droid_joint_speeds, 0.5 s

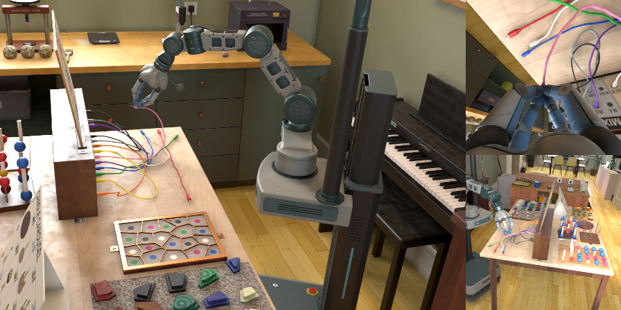R joints 85 -88 31 74 0 46 -46, 650 -142 154, 48 2 -88, 58 74 34, 0, tips 0 -11 159, 12 0 159, 0 8 158, -9 0 158. Torso joints 553. Base. Camera 37 1670 925, 12 -88 -45, -98 -17 7

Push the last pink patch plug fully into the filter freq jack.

[-0.59, 0.65, 0.32, -0.56, -0.63, 0.26, -0.14, 1.00, 0.000, 0.000, 0.000, 0.000, 0.000, 0.000, 0.000, 0.000, 0.000, 0.000, 0.000, 0.000, 0.001, 0.000, 0.000, 0.000]
